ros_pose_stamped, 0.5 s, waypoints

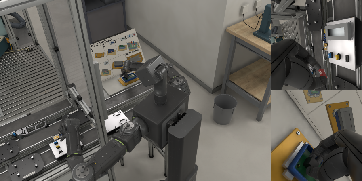R 668 -361 36, -8 -23 -97, 97 -26 -2, 11, tips 13 26 104, 20 49 105, 5 49 104, -9 36 47, -19 35 43. L 426 400 210, 29 56 -78, -67 70 25, 6, tips 13 -27 104, 13 -53 105, 5 -38 52, -9 -36 47, -18 -35 43. Base. Camera -582 812 1420, 52 -53 -67, -74 -67 -6
right_pose: {position: {x: 0.6682, y: -0.3605, z: 0.0357}, orientation: {x: 0.787, y: 0.604, z: -0.103, w: 0.067}}
right_gripper: {position: 0.0105}
right_thumb: {thumb_x: 0.0130, thumb_y: 0.0263, thumb_z: 0.1042}
right_index: {index_x: 0.0198, index_y: 0.0493, index_z: 0.1055}
right_middle: {middle_x: 0.0053, middle_y: 0.0495, middle_z: 0.1040}
right_ring: {ring_x: -0.0090, ring_y: 0.0362, ring_z: 0.0473}
right_little: {little_x: -0.0185, little_y: 0.0352, little_z: 0.0430}
left_pose: {position: {x: 0.4255, y: 0.4003, z: 0.2095}, orientation: {x: -0.314, y: 0.889, z: 0.228, w: 0.244}}
left_gripper: {position: 0.0063}
left_thumb: {thumb_x: 0.0128, thumb_y: -0.0265, thumb_z: 0.1041}
left_index: {index_x: 0.0127, index_y: -0.0530, index_z: 0.1054}
left_middle: {middle_x: 0.0053, middle_y: -0.0378, middle_z: 0.0522}
left_ring: {ring_x: -0.0089, ring_y: -0.0357, ring_z: 0.0469}
left_little: {little_x: -0.0184, little_y: -0.0349, little_z: 0.0431}
base: {forward: 0.0000, left: 0.0000, turn_left: 0.000}

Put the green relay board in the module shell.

right_pose: {position: {x: 0.6682, y: -0.3604, z: 0.0341}, orientation: {x: 0.787, y: 0.604, z: -0.103, w: 0.067}}
right_gripper: {position: 0.0161}
right_thumb: {thumb_x: 0.0128, thumb_y: 0.0231, thumb_z: 0.1043}
right_index: {index_x: 0.0196, index_y: 0.0526, index_z: 0.1056}
right_middle: {middle_x: 0.0055, middle_y: 0.0527, middle_z: 0.1043}
right_ring: {ring_x: -0.0091, ring_y: 0.0365, ring_z: 0.0472}
right_little: {little_x: -0.0181, little_y: 0.0348, little_z: 0.0429}
left_pose: {position: {x: 0.4258, y: 0.4003, z: 0.2093}, orientation: {x: -0.314, y: 0.889, z: 0.228, w: 0.244}}
left_gripper: {position: 0.0000}
left_thumb: {thumb_x: 0.0139, thumb_y: -0.0394, thumb_z: 0.1001}
left_index: {index_x: 0.0148, index_y: -0.0406, index_z: 0.1007}
left_ring: {ring_x: -0.0091, ring_y: -0.0359, ring_z: 0.0466}
left_little: {little_x: -0.0181, little_y: -0.0349, little_z: 0.0432}
base: {forward: -0.0001, left: 0.0000, turn_left: 0.000}
